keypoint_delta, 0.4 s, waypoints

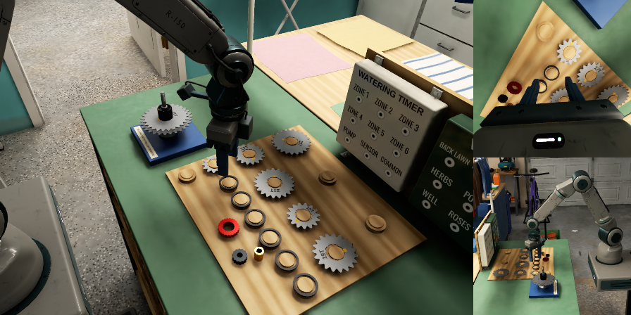R -10 517 561, 0 100 0, 30 0 95, 52. Base. Camera 1461, 1 67 74, 100 -1 0

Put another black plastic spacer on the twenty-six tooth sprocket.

R501554498500500500500500500
